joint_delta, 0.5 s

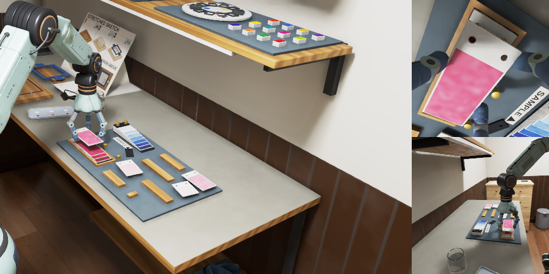R joints -39 31 92 -7 52 36, 406 335 60, 0 -1 -100, 99 12 0, 73, tips 0 -44 148, 38 23 147, -38 23 147. Torso joints 274. Base. Camera -144 -1111 833, 53 72 -44, 83 -54 10

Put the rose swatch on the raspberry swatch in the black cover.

R498508492507497498485t500510499i496493499m504493500 B500500500
